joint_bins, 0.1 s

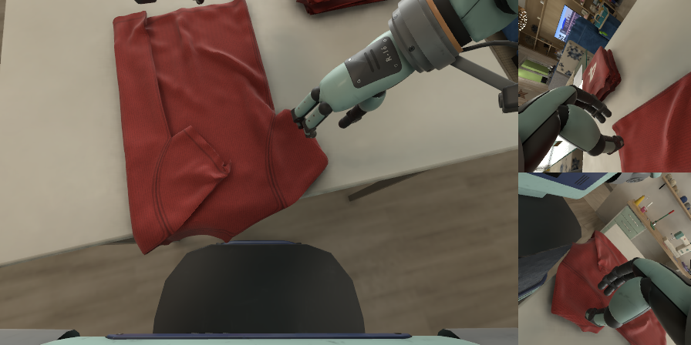R joints 127 80 -95 135 142 -51 -23, 376 -90 101, 0 0 -100, -22 98 0, 32, tips 13 17 104, 18 61 105, 3 61 105. L joints 160 47 -147 109 -44 4 165, 597 69 112, 25 6 -97, -53 84 -9, 31, tips 13 -17 104, 18 -61 106, 4 -61 105. Torso joints 95. Base. Head 0 54. Camera 235 -1 374, 27 0 -96, 0 -100 0

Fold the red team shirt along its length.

126 128 128 128 128 128 125 79 128 123 129 128 131 128 128 128 128 126 127 130 125 128 129 127 83 128 130 129 128 125 129 128 127 129 128 128 128 128 128 128
